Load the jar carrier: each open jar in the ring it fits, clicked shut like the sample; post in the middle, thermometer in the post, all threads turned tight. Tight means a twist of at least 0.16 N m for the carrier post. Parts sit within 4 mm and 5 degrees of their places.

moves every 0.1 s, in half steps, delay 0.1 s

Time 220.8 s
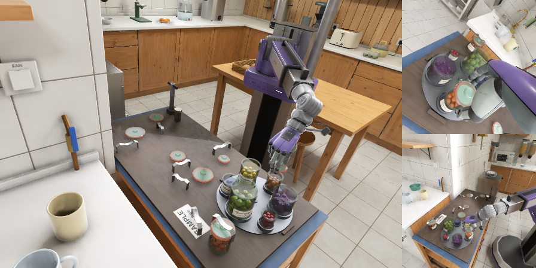C533 R587637421500600500428500431051t515512622i524578623m506579623r492528565l483531556e606584468

R501536503
R499524502
R498512504
hold
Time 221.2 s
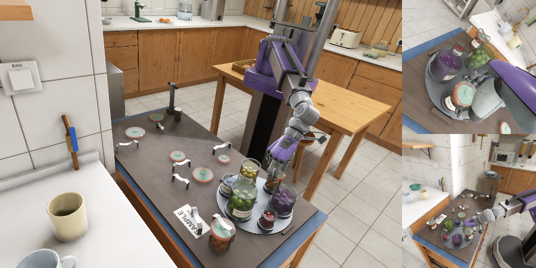C533 R588645420500600500428500431051t515512622i524578623m506579623r492528565l483531556e606591467

R499498502
R499498502
hold
Rt501508499i500497500m500496500
R499496502t500499500i499500500m500500501r500500499
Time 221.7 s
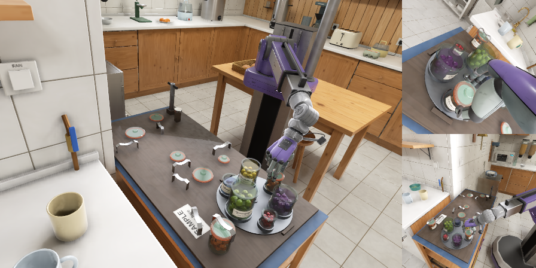C533 R588645420500600500428500431051t515513622i524578623m506579623r492528565l483531556e606591467

Ri500501500m500501500r500500499
Rt500499500r499500500
Rt500499500i500501500m500501499r499500500
Rt500499500i500501500r500500499
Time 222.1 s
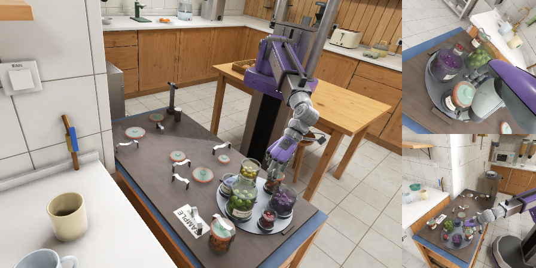C533 R588645420500600500428500431055t515511623i524580623m506581623r492528565l483531556e606591467

R499486502t500495500i500505500m500505500r501500500l500500501
R499466502t500493499i500509500m500508500r500500504l500500502
R480452506500498500500t500491499i500511499m500511500r500502509l499500507
R447450511500494500500t500491499i500511498m500511500l500500510
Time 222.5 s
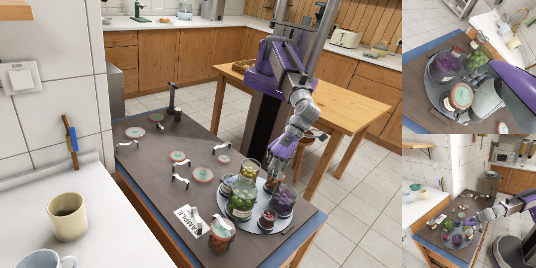C533 R587641420500600500428500431067t515505622i524587623m507587623r492528567l483531558e606589467

R414458516500492500500t500490500i500511498m500512500r500502508l499501507
R395474519500490500500t500490500i500511497m500512500l500501507
R385486521500488500500r499501503l500501505
R385494523500488500500
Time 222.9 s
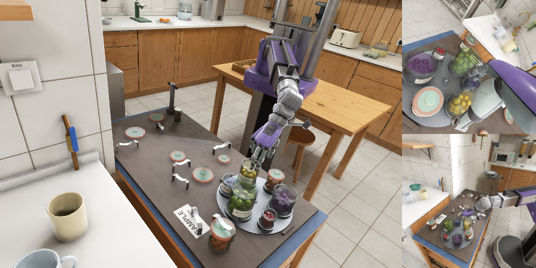C533 R569634423500600501433500426092t515493622i524601620m507601623r492531577l482532568e592582471

R385498523500488500500
R385502523500488500500
R385510521499488502500
R388522520497488501500
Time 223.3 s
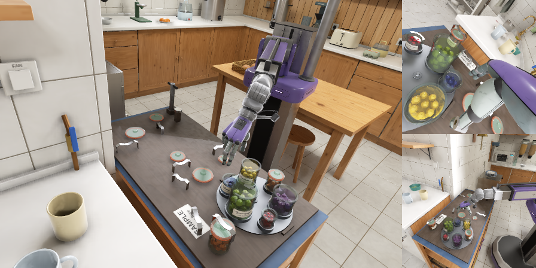C533 R545634428501600501440501420093t515491622i524603619m507604623r491531578l482532570e570581475

R399540520497490501500
R415558519500492500500
R441564513
R471556507499498502500
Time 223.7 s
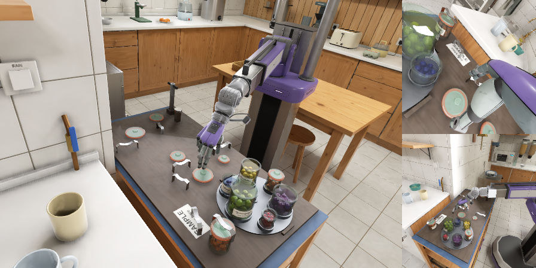C533 R525644431501600500446501416093t515491622i524603619m507604623r491531578l482532570e551589478

R489538504
R498516504
hold
hold
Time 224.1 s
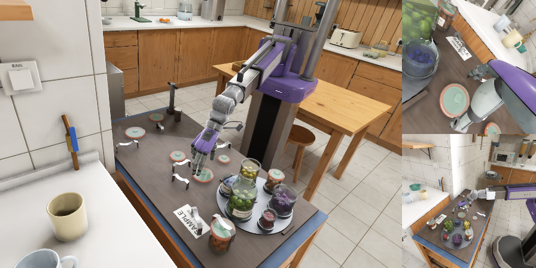C533 R523651431500600500446500416093t515491622i524603619m507604623r491531578l482532570e547596478

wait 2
R501512503t500502500i500499500m500498500
R501528503t500505501
R499540502t500509502i500496501m500496501r500499497l501500499
R499544502t500501500i500499500m500499500r501500500l500501501
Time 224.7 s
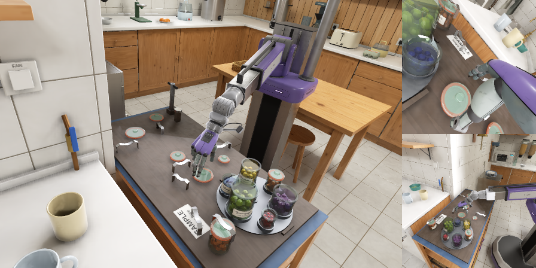C533 R523654431500600500446500416093t515493622i524602620m507603623r491531578l482532570e547599478

R498538504t500502500i500501500m500498500l500500501
R500528504t500506500i500496501m500496500r500499497l501500499
R501512503t500498500i500499501m499500500r499500500l500500501
Rt500496499i500499500m500502500
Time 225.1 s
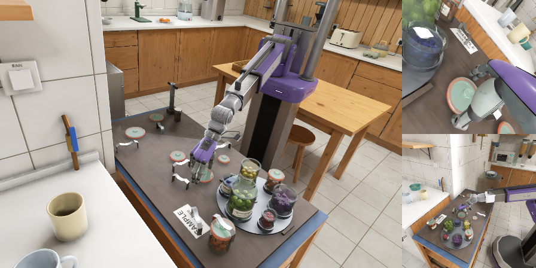C533 R523662432500600500446500416088t515498623i524601620m506600623r492531578l482532570e547605478

Rt499494499i500502500
hold
Rt500499500
Rt500504500i500497501m500497500
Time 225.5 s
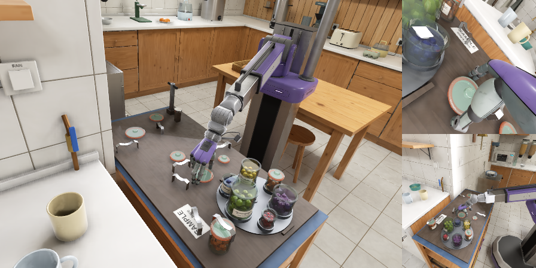C533 R523662432500600500446500416093t515493622i524600620m506602623r491531578l481532570e547606478

Rt500506500i500496501m500496500
Ri500496501m500496500
Rt500505500i500496501m500496500
Rt500505500i500499500m500496500
Rt500500501i500499500m500496500
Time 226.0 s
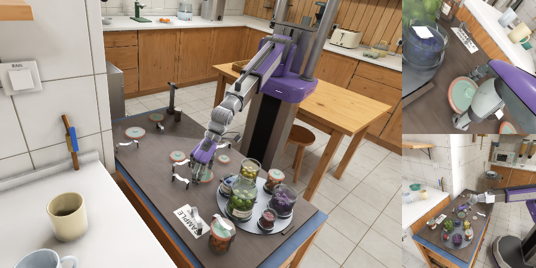C533 R523662432500600500446500416083t515499622i524596621m506597623r491531578l481532570e547606478

Rt500499500i500498501m500495500
R499498502i500494501
Rt500499500i500491502m500501500
Rt500499500i500492501m500502500
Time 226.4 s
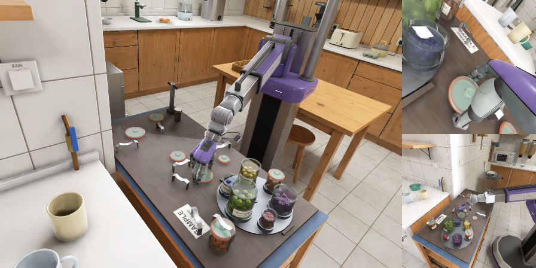C533 R523662431500600500446500416079t515499622i524593622m506593623r491531578l481532570e547606478

Rt500507501i500495501m500498500r500500499l501500500
Rt501514501i500494501m500494500r501499496l501500497
Rt501519501i499493501m500491500l502499496
Rt501516500i499492501m500494500r500499496
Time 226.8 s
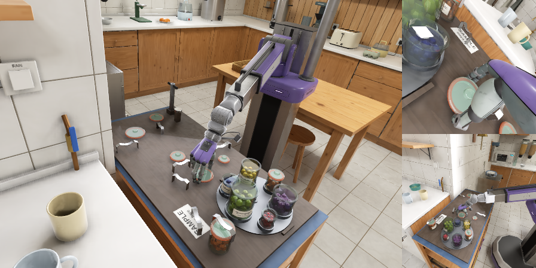C533 R523662432500600500446500416077t515499622i524590623m506592623r491531577l482532570e547606478

Rr500499496l502500496
Ri499492501r500499496l502500496
Rr500499496
Rr500499496l501499496
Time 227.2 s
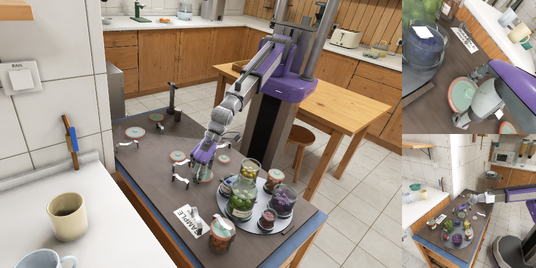C533 R523662432500600500446500416075t515500622i524590623m506591623r492530572l484531563e547606478

R499490502
R499472502r500499496l500499496
R499446502r500499496
R499418502
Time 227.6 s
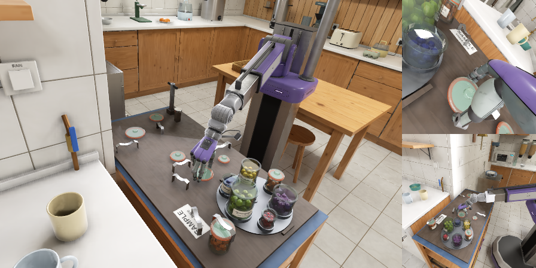C533 R523659432500600500446500416075t515500622i524590623m506591623r492529569l484530559e547604478

R504400500r500500496l500501499
R513392495
R533400484500498500500
R559418472500496500500
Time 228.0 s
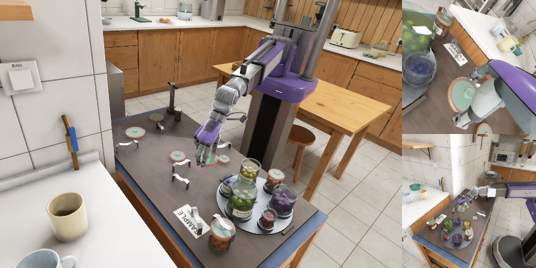C533 R525639430500600500446500416075t515500622i524590623m506591623r492528565l483531557e549588478

R582440460500494500500r500501497
R593462454
R597476451501496498500
R602486449499494497500
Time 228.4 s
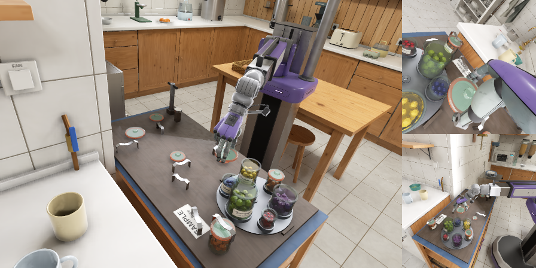C533 R542628422499600500449500414075t515500622i524590623m506591623r492529564l483531557e561577472

R602490449498494499500
R602494449498494499500
R602496449500494500500
R599500450500494500500
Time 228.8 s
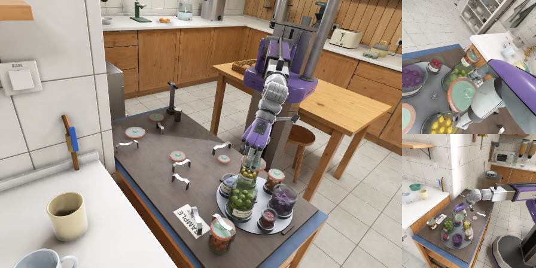C533 R564627410500600500452500412075t515500622i524590623m506591623r492529564l483531557e578576462

R597502451498494499500
R596508453499494497500
R579512461
R554518474
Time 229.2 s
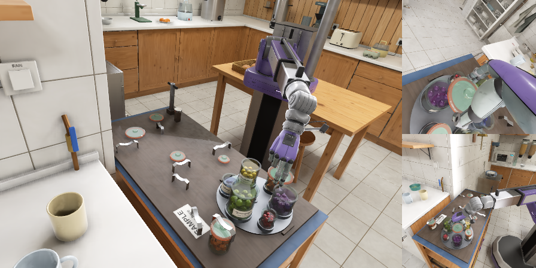C533 R584628400500600501456500410075t515500622i524590623m506591623r492529564l483531557e594577453

R527516488498498499500
R510508498
hold
R499496502
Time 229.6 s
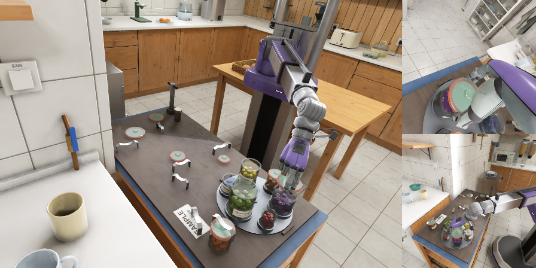C533 R589632397500600500457500410075t515500622i524589623m506591623r492529564l483531557e600580449

hold
hold
hold
R498494504
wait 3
R499510502
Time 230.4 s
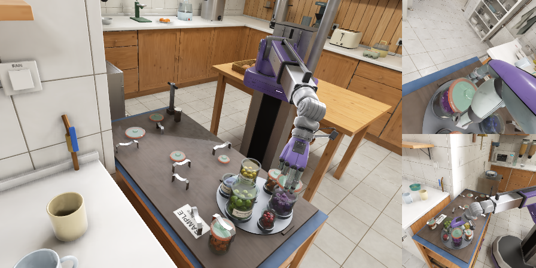C533 R589631397500600500457500410075t515500622i524589623m506591623r492529564l483531557e600580449

R500526500
R501538498
R503540499
R502534501
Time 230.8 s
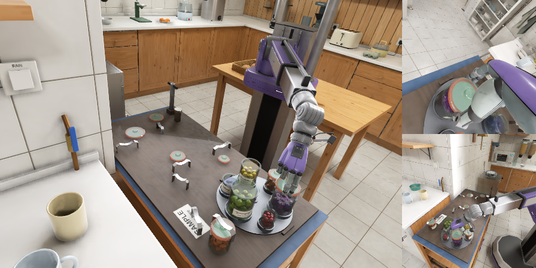C533 R589636396500600500456500410075t515500622i524589623m506591623r492529564l483531557e600584448

R501524503
R498510504
hold
R499500502
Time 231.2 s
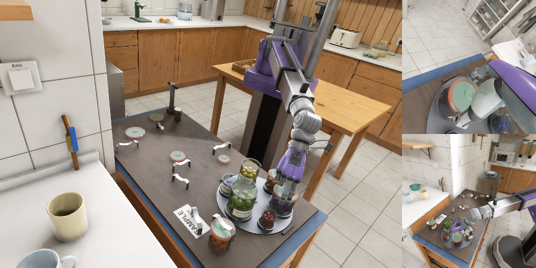C533 R590642396500600500457500410075t515500622i524589623m506591623r492529564l483531557e600589448

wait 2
Rt500507501i499497501m500497500r500500499
R499498502t501500500i500499500m500499500r501500500l501500500
Rt500499500i500501500m500501500r499500500l500500499
Rr499500500l499500500
Rt500499500i500501500m500502500r499500500l500500501
R499494502t500499500i500501500l500500501
R499476502t500495500i500505499m500505500l501500501
R498458504500498500500t500493500i500509498m500508500r500500505l500500506
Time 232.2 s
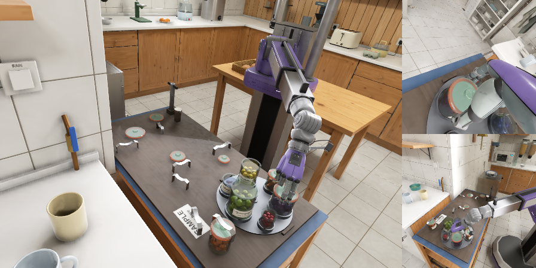C533 R590642396500600500457500410079t515498622i524591623m506593623r492529564l482531557e600589448

R498450504500486500500t500496500r500499506l501499507
R499450502500472500500t500500499r500501509l500500506
R499452502500462500500t500502500l500500506
R497458507500460500500r499502505l500502508
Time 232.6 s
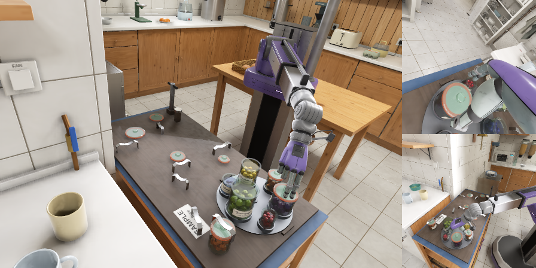C533 R589633396500600500466500406092t515493622i524599620m506600623r492529571l483530563e598581449

R484470526500460500500r499502504
R469484545501460498500l500501502
R454494567499460497500l500501502
R443502582498460499500
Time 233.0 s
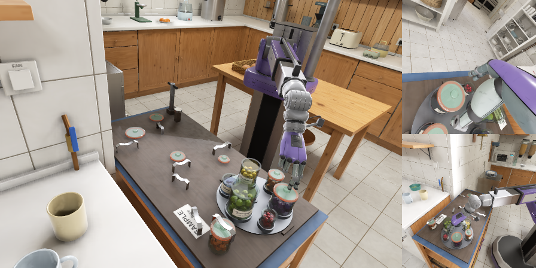C533 R586627401500600501494501400091t515494622i524600620m506601623r491531578l482532569e588576454

R437508590500460500500
R437510590501462498500
R437510590503460499500
R437510592503460499500
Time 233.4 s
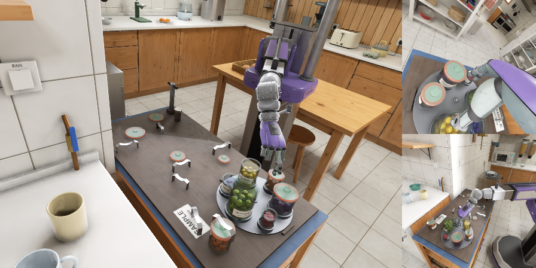C533 R574628418500600499523499403091t515494622i524600620m506601623r491532578l482532570e572577469

R437510590502460501500
R437510592502460501500
R437510590503460499500
R437510590503460499500
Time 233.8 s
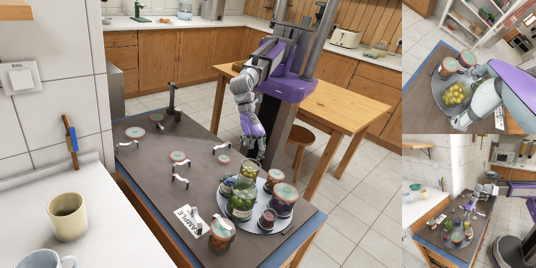C533 R562630436499600499550500413091t515494622i524600620m506601623r491532578l482532570e556579481

R439510587503460499500
R444512580503462499500
R458520560503460499500
R474530539502460501500
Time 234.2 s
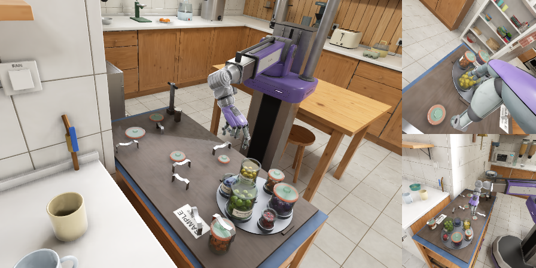C533 R549632454500600499572499431091t515494622i524600620m506601623r491532578l482532570e541581491

R488536517504460502500
R497538507504460502500
R499540502502460501500
R499538502501460498500
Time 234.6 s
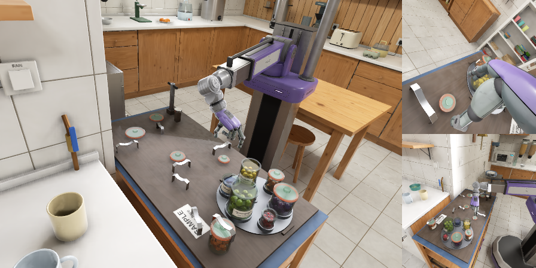C533 R546640459500600500589500455091t515494622i524600620m506601623r491532578l482532570e535587488

R499536502501462498500
R499534502502466501500
R501526503502472501500
R501518503500480500500
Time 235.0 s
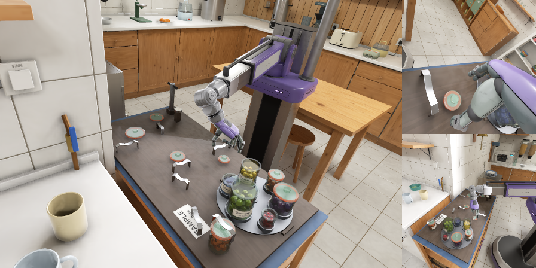C533 R546648459500600500598500481091t515494622i524600620m506601623r491532578l482532570e533594481

hold
R499502502
hold
hold
hold
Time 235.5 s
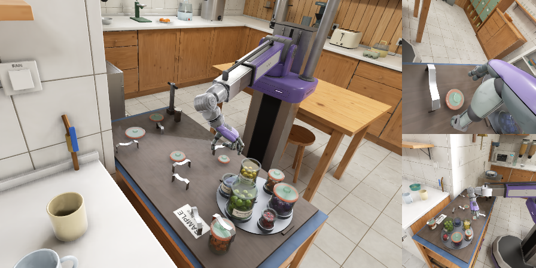C533 R546651459500600500599500490091t515494622i524600620m506601623r491532578l482532570e532596478

R499512502t500502500i500497501m500498500
R498528504t500506500i500494502m500494500
R498540504t500509500i500491503m500491500
R501544503t500511500i500489502m500489500
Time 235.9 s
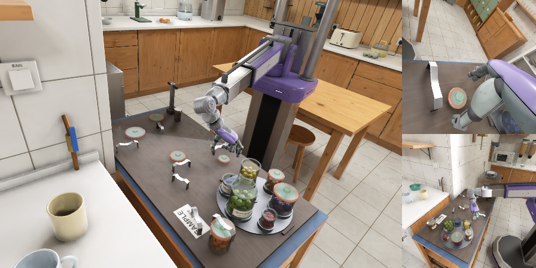C533 R546655459500600500599500490084t515497622i524596621m506597623r491532578l482532570e532599478

R501538503t500510500i500495501m500490500
R499526502t500503500i500495501m500496500
R499512502t500501500m500497500
R501502503t500500499
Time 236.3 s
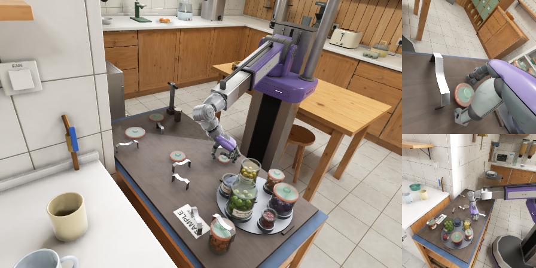C533 R546662459500600500599500490066t515507622i524588623m506587623r491532578l482532570e532606478

R501498503t500502500
Rt500501500i500503500
Rt500505500i499500500m500496499r500499498l501500499
Rt500501500i500501500m500499500r500499500l500500501
Rt499504500i500498500m500497500r501500500
Rt499504500m500495500r500500501
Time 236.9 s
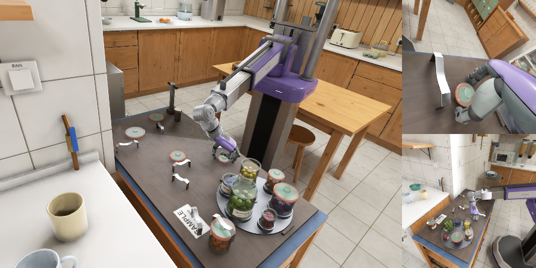C533 R546662459500600500599500490061t516510622i524587623m506584623r491531578l482532569e532606478

Ri500498500
Ri500497500m500495500
Rt500502500i500497500m500495500r500500499
Ri500497500m500495500
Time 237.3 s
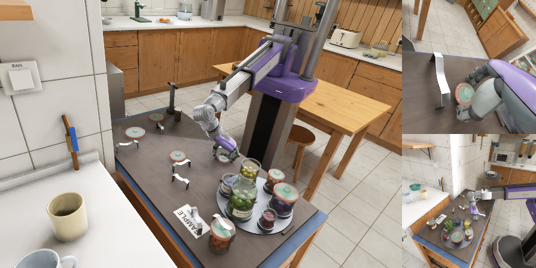C533 R546662459500600500599500490052t515514622i524584623m506578623r491531579l482532570e532606478

Rt500502500i500497500m500495500
Rt500503500i500497500m501500500
Rt500498500i500497500
hold
Ri500497500
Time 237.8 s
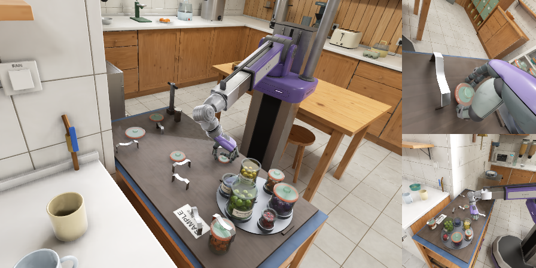C533 R546662459500600500599500490048t515515622i524580623m507576623r491531578l482532570e532606478

hold
Ri500497500m499499500
Ri500495500
Ri500494500
Ri500493500
Rt500503500i500497500m500499500
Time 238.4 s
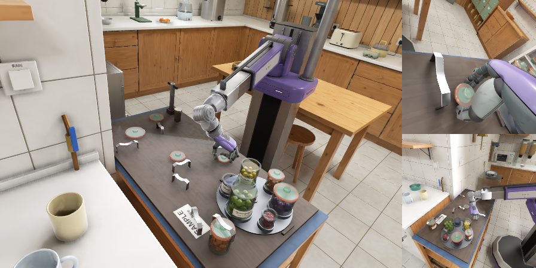C533 R546662459500600500599500490047t515512622i524574623m506576623r491531578l482532570e532606478

Rt501509499i500496499m500496499r500500498l501500499
Rt501515498i499494499m500493499r500499496l502499496
Rt501516497i499492498m500493498
Rt501516497i499490498m500493498r500499496l502499496
Rr500499496l502499496
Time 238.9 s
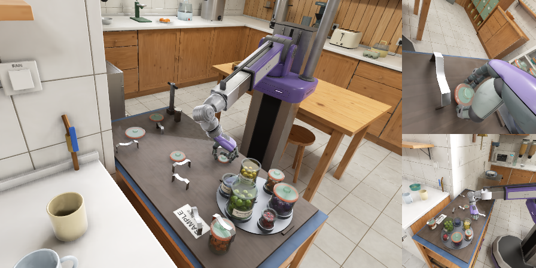C533 R546662459500600500599500490043t515515622i524573623m506573623r492530575l483531567e532606478

Ri499490499r500499496l501499496
Rr500499496l501499496
R499488502r500499496
R499470502r500499496l501500498
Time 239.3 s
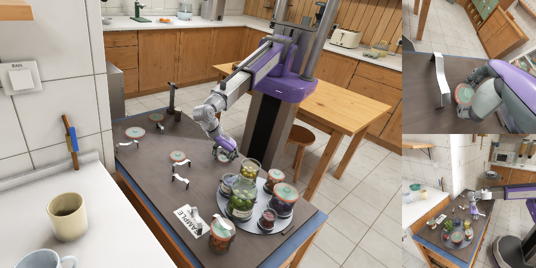C533 R546662459500600500599500490043t515515622i524573623m506573623r492529571l484530562e532606478

R502444501r500499496l500501498
R504418500500502500500
R514406489500512500500r500499496l500501499
R532410473500524500500
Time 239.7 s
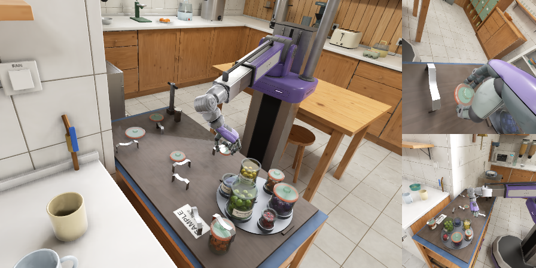C533 R546649458500600500599500488043t515515622i524573623m506573622r492528568l483530559e533597478

R547424460500534500500r500500497l500501498
R551440455500540500500
R552452449500542500500
R549458441498542499500r500501498
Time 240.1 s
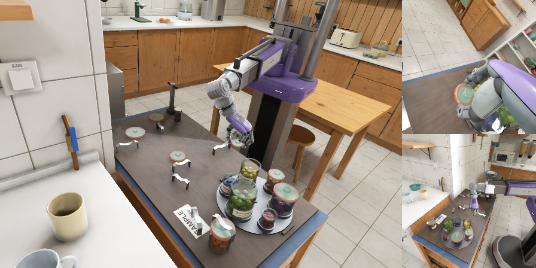C533 R556635450499600501593501464043t515515622i524573623m506573622r492528565l483531557e541583477

R546460427498542499500
R539460412498540499500
R534462401498538499500
R527464396498538499500
